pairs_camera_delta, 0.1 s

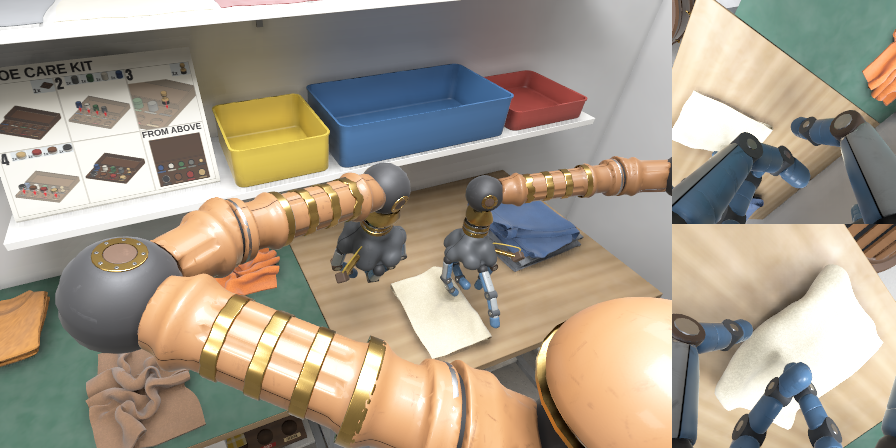R 321 168 1121, -4 84 55, -94 16 -31, 52, tips 0 -60 179, 139 0 161, 0 12 179, 20 0 142. L 62 99 926, -6 55 83, -98 14 -16, 40, tips 0 25 179, -21 0 142, 0 -35 179, -140 0 161. Base. Camera 920, 1 -77 -64

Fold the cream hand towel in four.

R: position x=-4 y=+1 z=+7 rotation rx=+0.1 ry=+0.0 rz=+0.1 thumb thumb_x=+0 thumb_y=-1 thumb_z=+0 index index_x=+0 index_y=+0 index_z=+0 middle middle_x=+0 middle_y=+0 middle_z=+0 ring ring_x=+0 ring_y=+0 ring_z=+0 | L: position x=-25 y=+4 z=-31 rotation rx=+2.1 ry=+0.7 rz=+1.5 grip=+1 thumb thumb_x=+0 thumb_y=+0 thumb_z=+0 index index_x=+0 index_y=+0 index_z=+1 middle middle_x=+0 middle_y=+0 middle_z=+0 ring ring_x=+0 ring_y=+0 ring_z=+0 | base forward=+0 left=+0 turn_left=+0.0
